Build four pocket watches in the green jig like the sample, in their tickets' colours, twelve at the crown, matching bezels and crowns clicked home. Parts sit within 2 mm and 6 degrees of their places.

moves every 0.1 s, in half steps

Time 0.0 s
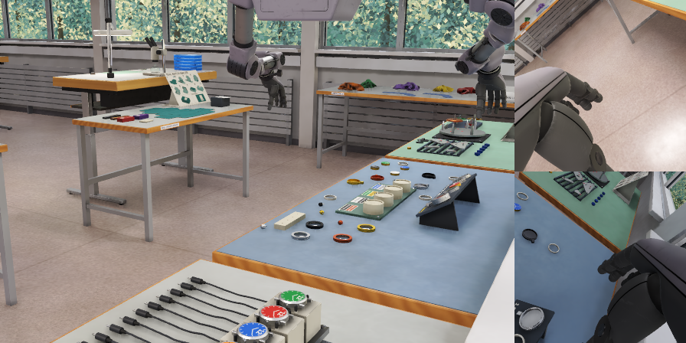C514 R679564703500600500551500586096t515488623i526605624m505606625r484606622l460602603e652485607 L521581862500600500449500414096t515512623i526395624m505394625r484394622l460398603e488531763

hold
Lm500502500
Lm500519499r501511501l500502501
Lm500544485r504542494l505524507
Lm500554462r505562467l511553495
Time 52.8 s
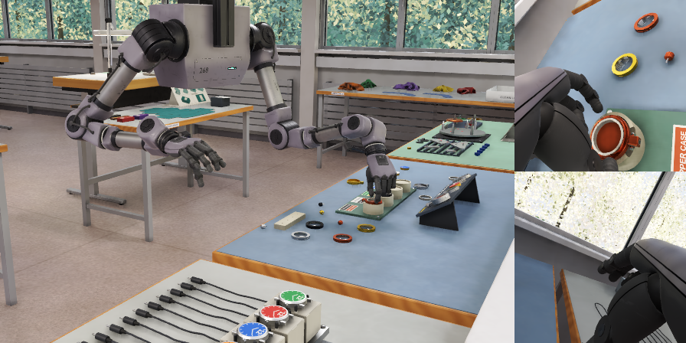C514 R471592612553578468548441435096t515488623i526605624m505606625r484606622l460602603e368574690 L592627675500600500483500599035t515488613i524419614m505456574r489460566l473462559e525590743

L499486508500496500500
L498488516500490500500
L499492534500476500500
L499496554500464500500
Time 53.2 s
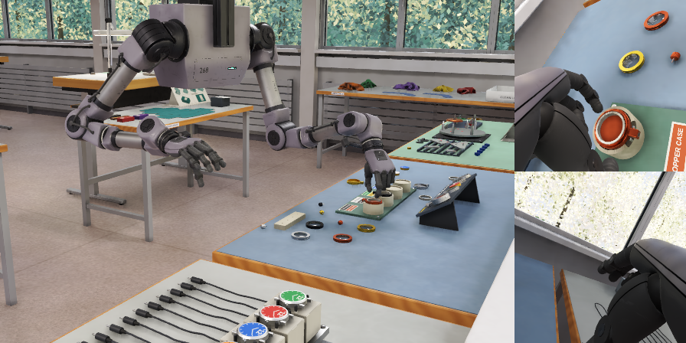C514 R471592612553578468548441435096t515488623i526605624m505606625r484606622l460602603e367574690 L592624680500600500471500596035t515488613i524419614m505456574r489460566l473462559e523592746

L497502576500450500500
L495502590500438500500
L495500596500434500500
L495500596500432498500
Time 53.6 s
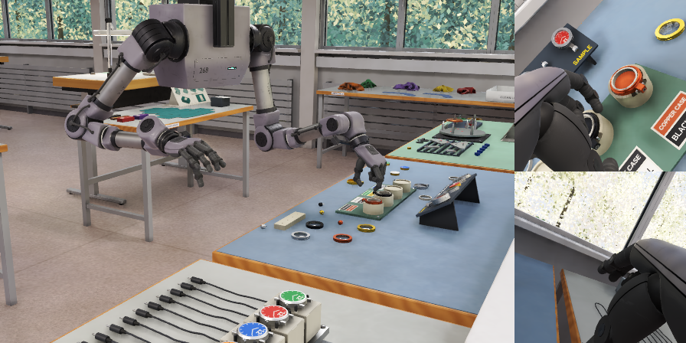C514 R471592612553578468548441435096t515488623i526605624m505606625r484606622l460602603e367574690 L591624700500600500431500573035t515488613i524419614m505456574r489460566l473462559e512595761

L497502598502432498500
L494502602502430500500
L496500602500430500500
L496500600502432500500
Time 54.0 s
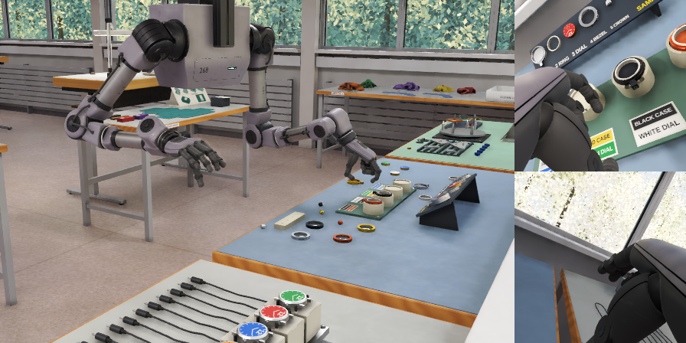C514 R471592612553578468548441435096t515488623i526605624m505606625r484606622l460602603e367574690 L590624722500600499404500529035t515488613i524419614m505456574r489460566l473462559e503595774

L496502600502430500500
L496502600502430500500
L496502600502430500500
L496502600502432500500
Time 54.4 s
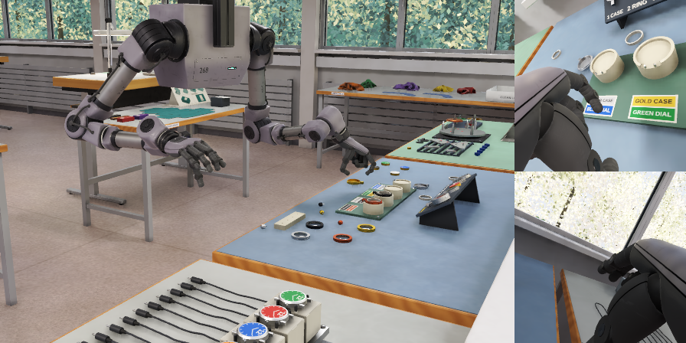C514 R471592612553578468548441435096t515488623i526605624m505606625r484606622l460602603e367574690 L589624743500600499403500476035t515488613i524419614m505456574r489460566l473462559e502593787

L496502600502432500500
L497500596502434502500
L498500586502440502500
L499500570502452502500
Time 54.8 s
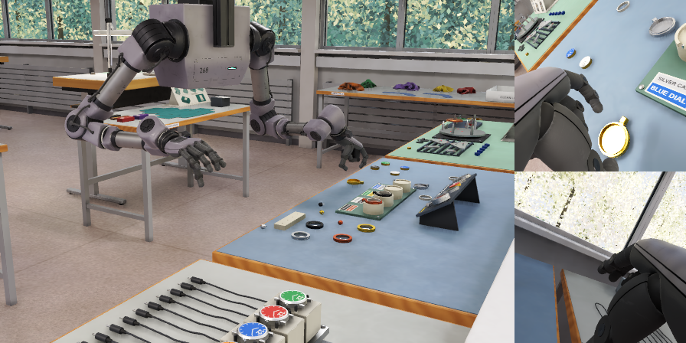C514 R471592612553578468548441435096t515488623i526605624m505606625r484606622l460602603e367574690 L588624763500600499424500436035t515488613i524419614m505456574r489460566l473462559e507587801

L497502548502466502500
L497502530502478500500
L499500514
hold
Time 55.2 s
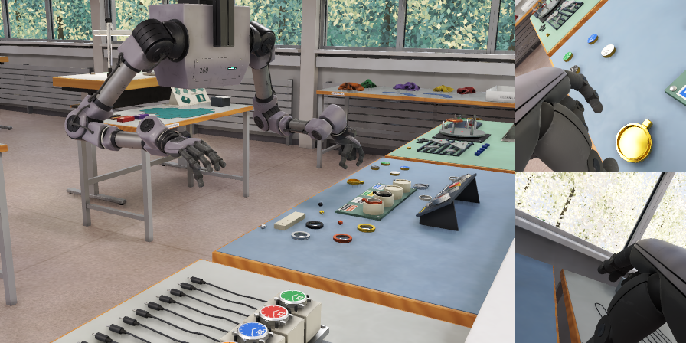C514 R471592612553578468548441435096t515488623i526605624m505606625r484606622l460602603e367574690 L588624769500600500433500426035t515488613i524419614m505456574r489460566l473462559e511584806

hold
hold
L505522494
L509544491
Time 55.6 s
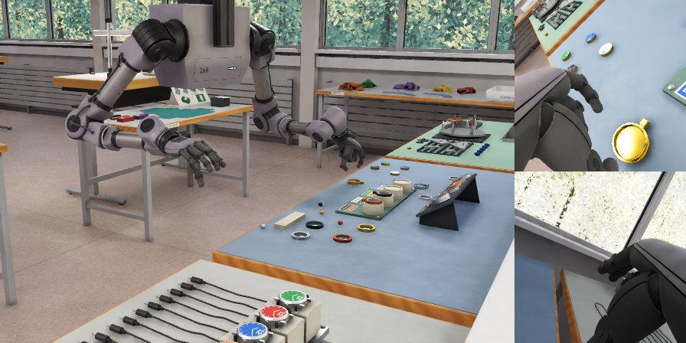C514 R471592612553578468548441435096t515488623i526605624m505606625r484606622l460602603e368574690 L588626768500600500433500426035t515488613i524419614m505456574r489460566l473462559e510585805

L509552489
L509548491500502500500
L506536497
L502524500
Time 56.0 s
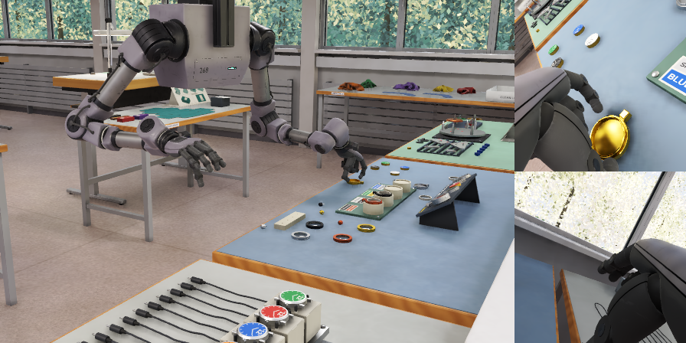C514 R471592612553578468548441435096t515488623i526605624m505606625r484606622l460602603e368574690 L590637767500600500432500426035t515488613i524419614m505456574r489460566l473462559e508588799

L500514500
L500508500
hold
hold
hold
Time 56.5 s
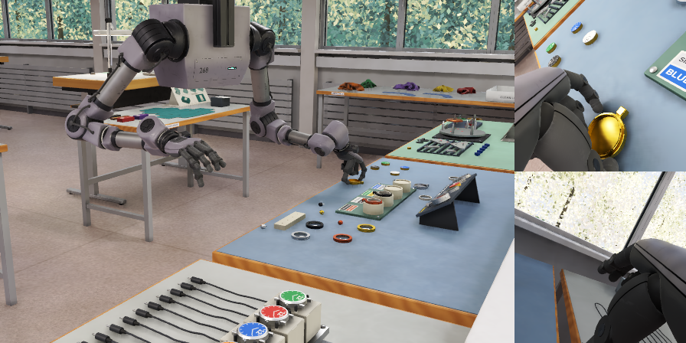C514 R471592612553578468548441435096t515488623i526605624m505606625r484606622l460602603e368574690 L590638767500600500432500426035t515488613i524419614m505456574r489460566l473462559e507588798

Lt501497495i500504495
Lt501495495i500505495
Li500505497
Lt500496499i500505500
Lt500495500i500505500
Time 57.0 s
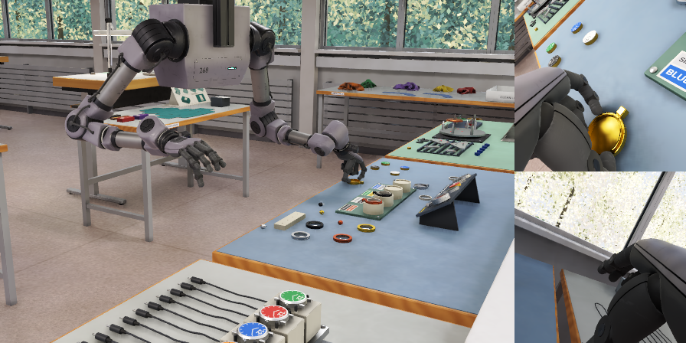C514 R471592612553578468548441435096t515488623i526605624m505606625r484606622l460602603e368574690 L590638767500600500432500426028t516483609i523425610m505456574r489460566l473462559e507588798

Li500502499
Lt501492499i500505498m500500498r500500498l500500499
Lt501488497i499510496m500500497r500500497l500500497
Lt501488497i499511496m500500497r500500497
Lm500500497r500500497l500500498
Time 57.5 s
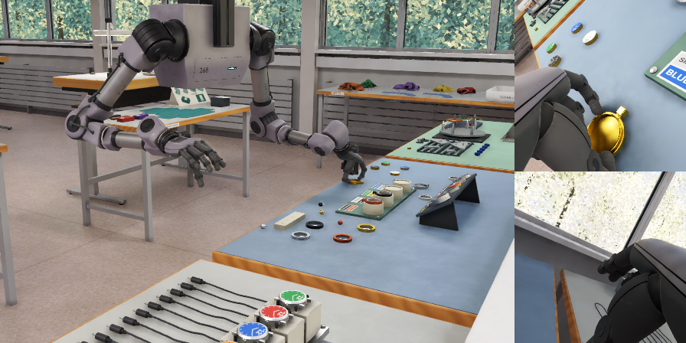C514 R471592612553578468548441435096t515488623i526605624m505606625r484606622l460602603e368574690 L590638767500600500432500426027t515482609i524424610m505456571r489460563l473462556e507588798

Lm500500497r500500497l500500498
Lm500500497r500500497l500500498
Lm500500497r500499497l500500498
L500498500
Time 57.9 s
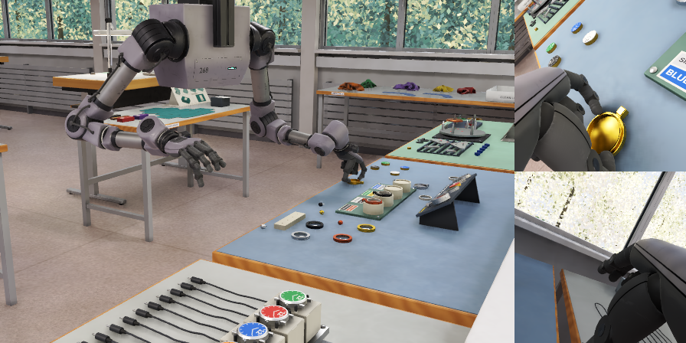C514 R471592612553578468548441435096t515488623i526605624m505606625r484606622l460602603e368574690 L590638767500600500432500426027t515482609i524424610m505456567r489460559l473462554e507588798

L500494500m500500497r500499498l500499498
L500486500
L500476500m500500497r500499498
L502466498500504500500m500499498l500499499
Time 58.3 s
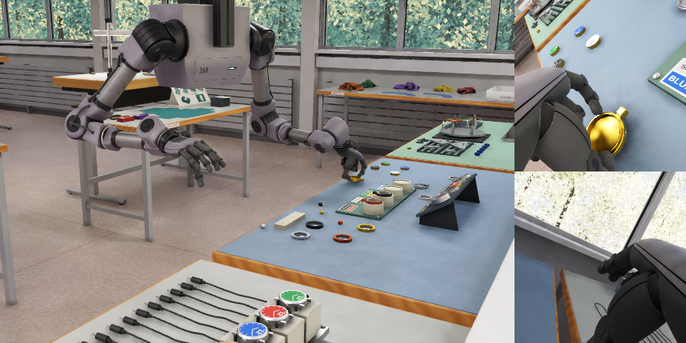C514 R471592612553578468548441435096t515488623i526605624m505606625r484606622l460602603e368574690 L590634766500600500432500427027t515482609i524424610m505456564r488458556l473461552e508588799

L503454492500512500500
L505452486500526502500
L512456477500540500500
L517470471500554500500
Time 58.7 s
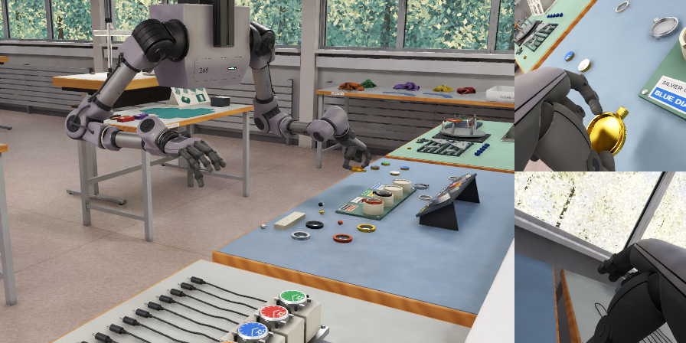C514 R471592612553578468548441435096t515488623i526605624m505606625r484606622l460602603e367574690 L591626764500600500420500440028t515482609i524424610m505455563r488458556l472461551e511585804

L518486464500564500500
L518498462500570500500
L520500460498572500500
L520500460498574500500
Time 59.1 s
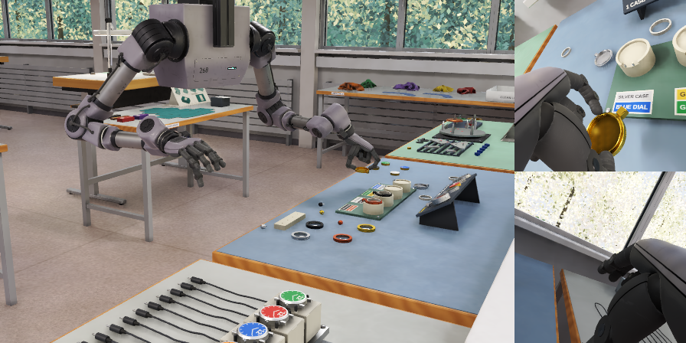C514 R470592612553578468548441435096t515488623i526605624m505606625r484606622l460602603e367574690 L596624754500600501400500494028t515482609i524424610m505455563r488458556l472461551e514579812

L520500460498574500500
L520500460498572500500
L520500460498572500500
L522500460500572500500
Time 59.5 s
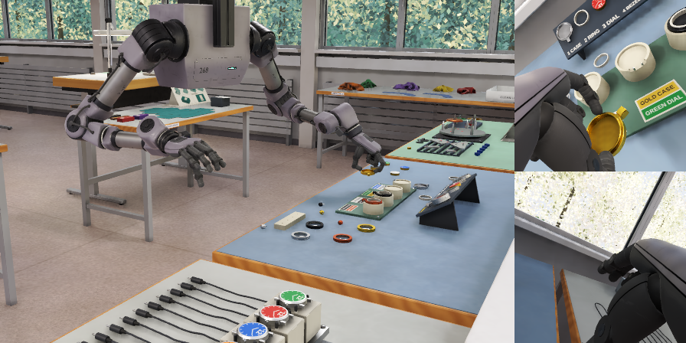C514 R471592612553578468548441435096t515488623i526605624m505606625r484606622l460602603e367574690 L600624746500600501412500547028t515482609i524424610m505455563r488458556l472461551e524571819

L522500460500574500500
L522498460498574502500
L522500462498574502500
L522500460498574500500
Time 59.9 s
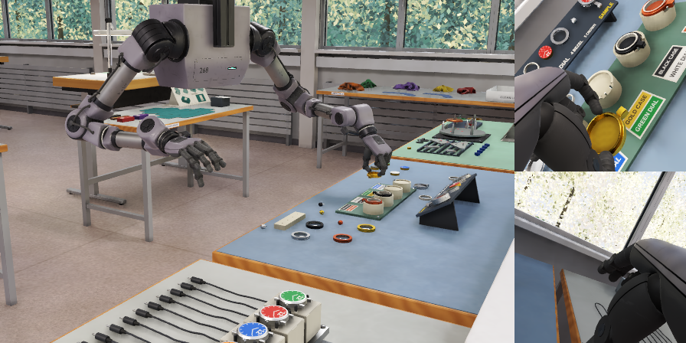C514 R471592612553578468548441435096t515488623i526605624m505606625r484606622l460602603e368574690 L604624738500600501444499583028t515482609i524424610m505455563r488458556l472461551e535567817

L522500460498572500500
L522498460500570502500
L520498460500572500500
L520498460500572500500t503488497r500499500l500499499
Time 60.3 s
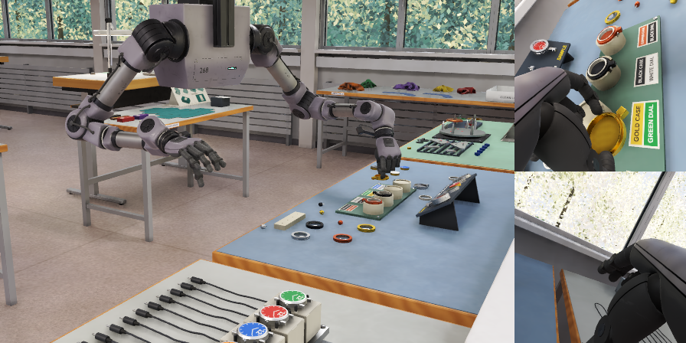C514 R471592612553578468547441435096t515488623i526605624m505606625r484606622l460602603e368574690 L609624730501600501495500600028t515482609i524424610m505455563r488458556l472461551e546572803

L520500460500574500500
L520500460500572500500
L520500460500570500500
L518498462500568500500
